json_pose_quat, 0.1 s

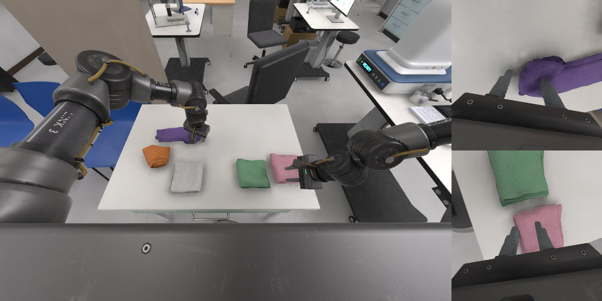R 357 -252 883, 31 31 -90, 94 0 33, 34. L 590 143 821, 19 14 -97, 33 92 20, 58. Base. Camera 119 -1 1436, 53 0 -85, 0 -100 0
{"right": {"position": [0.357, -0.252, 0.883], "rotation": [0.009, 0.671, 0.707, 0.225], "gripper": 0.034}, "left": {"position": [0.590, 0.143, 0.821], "rotation": [0.084, 0.177, 0.977, 0.085], "gripper": 0.058}, "base": [0.000, 0.000, 0.000]}

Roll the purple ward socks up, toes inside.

{"right": {"position": [0.358, -0.251, 0.883]}, "left": {"position": [0.590, 0.142, 0.820], "rotation": [0.083, 0.177, 0.977, 0.084]}}
